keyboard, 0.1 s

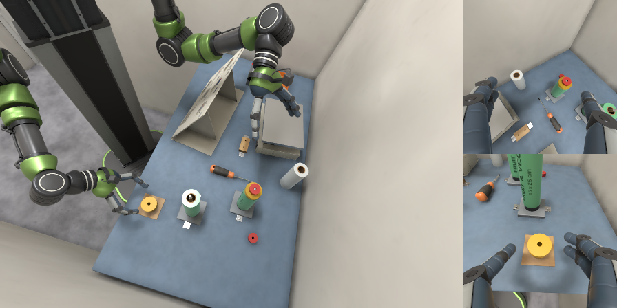R -216 729 187, 74 64 -21, -17 -13 -98, 76, tips 0 -47 145, 12 46 147, -12 45 146. L 186 455 339, 42 71 -56, -80 1 -59, 126, tips 0 75 145, 12 -74 147, -12 -74 147. Base. Camera 815, 12 88 45, 99 -13 0

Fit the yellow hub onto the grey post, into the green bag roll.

R> d2 f4 x1 thumb 0 1 0 middle 0 -1 0
